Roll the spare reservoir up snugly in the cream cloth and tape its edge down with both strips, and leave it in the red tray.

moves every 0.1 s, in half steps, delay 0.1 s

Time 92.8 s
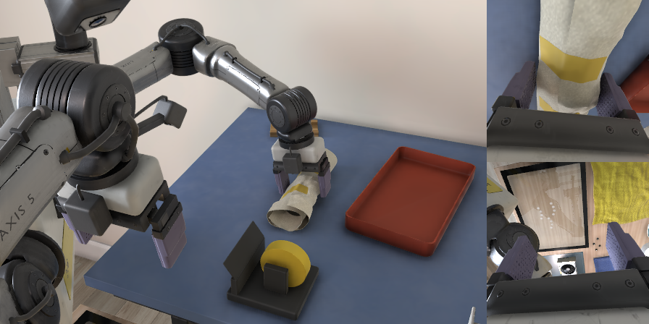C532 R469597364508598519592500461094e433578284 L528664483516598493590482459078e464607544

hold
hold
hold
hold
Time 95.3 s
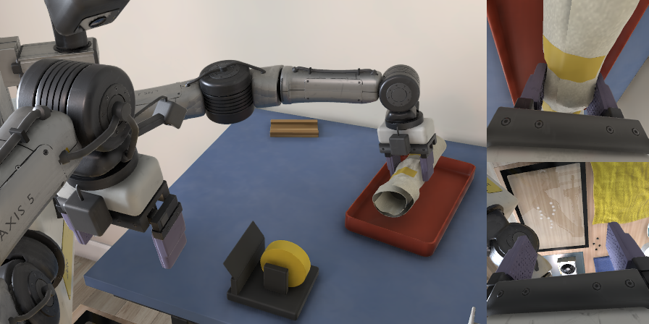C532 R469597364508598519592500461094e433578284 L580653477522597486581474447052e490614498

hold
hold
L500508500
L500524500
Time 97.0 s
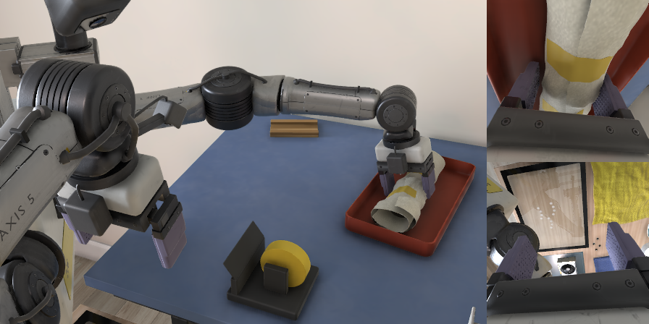C532 R469597364508598519592500461094e433578284 L580663477522597486581474447070e490618500

hold
L497480503
L492458506
L483434511499500499500
L473424518497500497500
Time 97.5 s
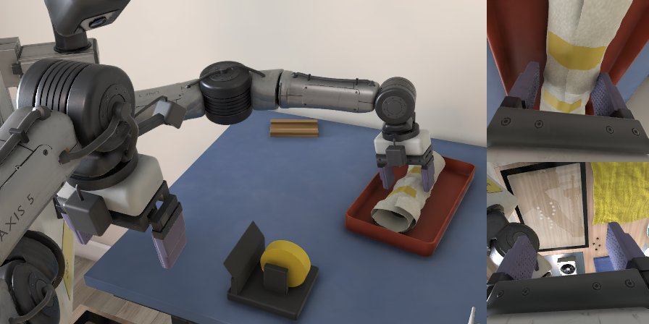C532 R469597364508598519592500461094e433578284 L579658478522597486581474447070e489616501

L463414526496500493500
L455414531494500489500e455448591
L448414536491500486500e444448596
L444420537489500486500
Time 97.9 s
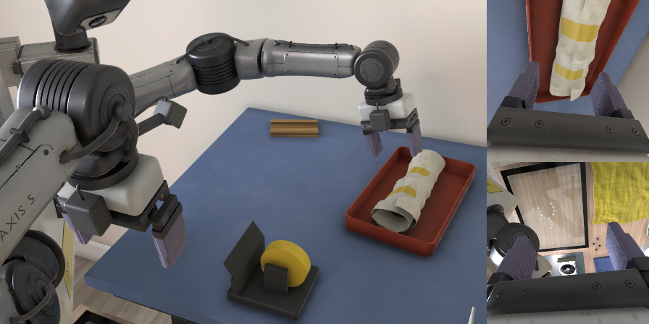C532 R469597364508598519592500461094e433578284 L569638484529594482579466449070e480603521

L453436530490500487500
L468454521493502490500
L484478510
hold
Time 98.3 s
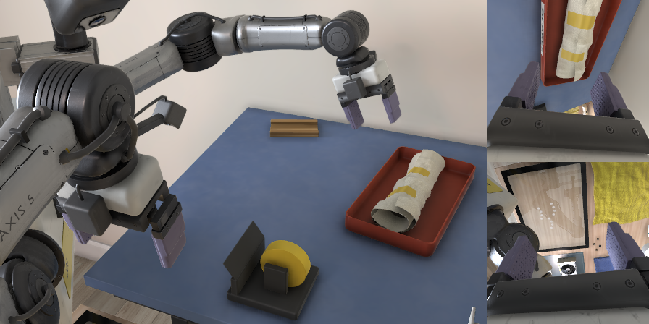C532 R469597364508598519592500461094e433578284 L562628489536590477575457450070e472600532

hold
L501500499
L500500500
hold
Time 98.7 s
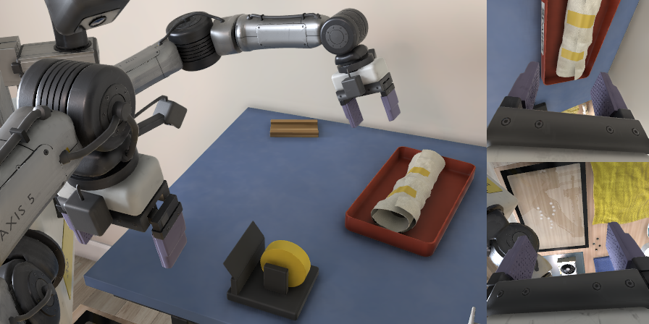C532 R469597364508598519592500461094e433578284 L562628489536591477575458450070e472600532

hold
hold
hold
hold
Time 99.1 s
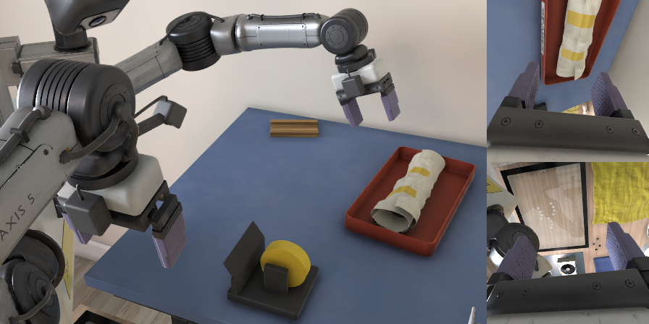C532 R469597364508598519592500461094e433578284 L562628489536591477575458450070e472600532

hold
hold
hold
hold
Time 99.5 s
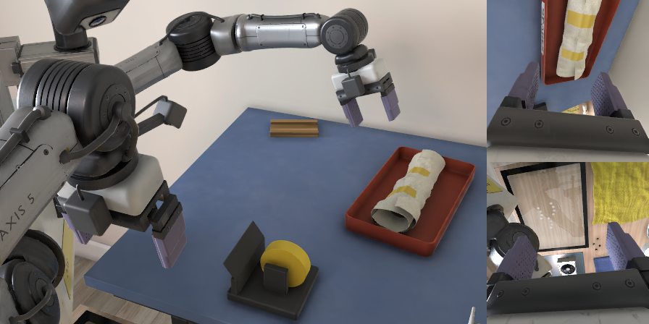C532 R469597364508598519592500461094e433578284 L562628489536591477575458450070e472600532

done
